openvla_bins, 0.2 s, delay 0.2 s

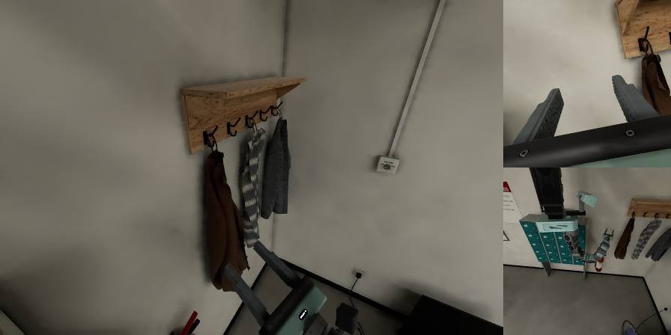R -11 180 397, -68 -52 52, 72 -32 62, 66. Base. Camera 1865, 0 -89 -46

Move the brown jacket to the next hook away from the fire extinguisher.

128 128 128 128 128 128 152 171 136 130
